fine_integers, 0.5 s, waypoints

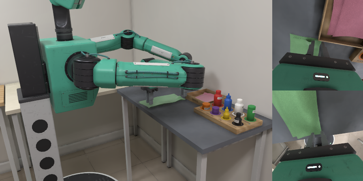R 458 -52 38, 0 0 -100, 0 -100 0, 22. L 689 -55 36, -1 1 -100, 0 -100 -1, 22. Base. Camera -162 -1141 546, 42 85 -33, 89 -46 -5
45765,-5226,3828,-31409,-8,6,2219,68928,-5488,3629,-31292,-64,117,2225,0,0,0

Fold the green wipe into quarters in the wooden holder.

49471,-7751,6244,-30290,8034,401,4188,64906,1182,6058,-30522,-8088,1389,4309,1,1,2
